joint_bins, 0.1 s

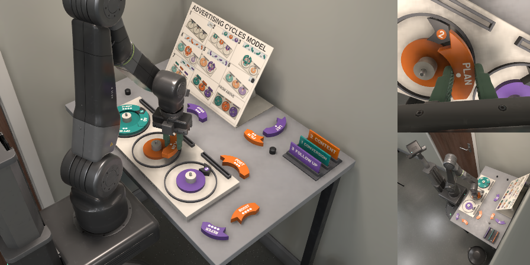R joints -23 23 121 1 36 -9, 354 53 70, -1 1 -100, 52 -86 -1, 30. Torso joints 468. Base. Camera -210 -767 1040, 46 57 -68, 77 -63 0

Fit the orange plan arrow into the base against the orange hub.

128 129 128 128 127 130 1 128 128 128 128
